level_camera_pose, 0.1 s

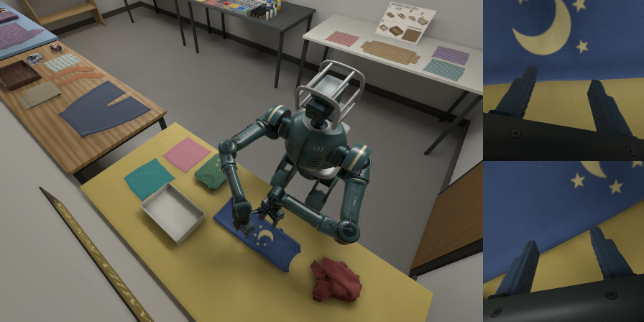R -11 1054 414, 0 100 -4, 58 -3 -82, 58. L 117 1057 465, -7 99 -11, -57 5 82, 58. Base. Camera 1125, -1 78 62, 100 2 0
R497763353500600496558497418058 L529764366493599489443505582058 B500500500

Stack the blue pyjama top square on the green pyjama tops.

R500766349501600499568499427058 L526767369494600493432501573058
